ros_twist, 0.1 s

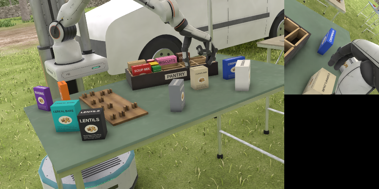R 644 455 127, 0 0 -100, 29 96 0, 83, tips 21 14 176, 34 118 178, 9 119 178, -14 57 94, -31 55 85. Base. Camera 1697 -414 491, -83 43 -34, 50 86 -12

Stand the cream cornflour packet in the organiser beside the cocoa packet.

twist: {linear: {x: 0.000, y: 0.001, z: -0.064}, angular: {x: 0.00, y: 0.00, z: 0.00}}
gripper: {position: 0.082}
thumb: {thumb_x: 0.000, thumb_y: 0.020, thumb_z: 0.000}
index: {index_x: 0.000, index_y: -0.016, index_z: 0.000}
middle: {middle_x: 0.000, middle_y: -0.016, middle_z: 0.000}
ring: {ring_x: 0.000, ring_y: 0.000, ring_z: 0.000}
little: {little_x: 0.000, little_y: 0.000, little_z: 0.000}
cmd_vel: {linear: {x: 0.000, y: 0.000}, angular: {z: 0.00}}
